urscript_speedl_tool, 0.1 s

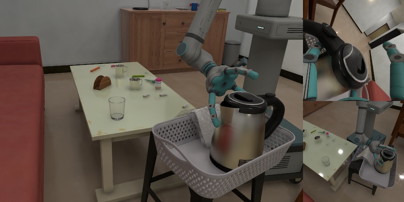R 301 305 717, 36 26 -90, -83 -36 -44, 184, tips 0 -106 179, 91 53 179, -91 53 179. Camera 988, 1 39 92, 100 -3 0

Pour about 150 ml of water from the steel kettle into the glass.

speedl(in_tool([0.005, 0.006, 0.080, 0.00, 0.00, 0.00]), a=5)
rq_move(0)
set_thumb([0.000, 0.000, 0.000])
set_index([0.000, 0.000, 0.000])
set_middle([0.000, 0.000, 0.000])
